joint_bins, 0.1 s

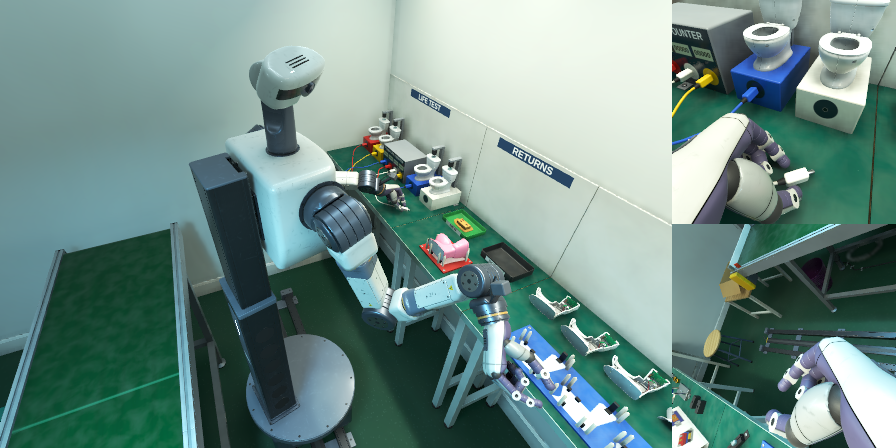R joints 16 3 55 132 -55 -90 128, 213 -652 251, 27 -92 -28, -88 -12 -45, 12, tips 15 28 124, 15 66 125, 6 43 74, -10 41 66, -22 39 59. L joints 28 34 -47 95 11 -52 95, 624 152 15, 29 -50 -82, -86 -51 0, 12, tips 15 -28 124, 15 -66 126, 7 -44 74, -10 -40 66, -21 -39 60. Torso joints 722. Base. Camera -254 -710 894, 42 66 -63, 84 -55 -2

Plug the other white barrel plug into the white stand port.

128 128 128 128 128 128 128 32 128 128 128 128 128 128 128 128 128 128 128 128 128 128 128 128 128 128 128 128 128 128 31 128 128 128 128 128 128 128 128 128 128 128 128 128 128 128 128 128 128 128
